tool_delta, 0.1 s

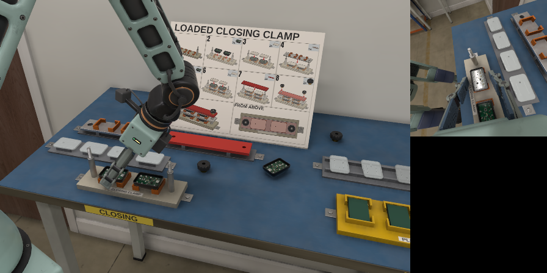R -201 505 645, -55 82 16, 27 0 96, 58. Base. Camera 549, 0 54 84, 100 0 0

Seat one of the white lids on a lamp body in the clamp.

R504499496 B500500500
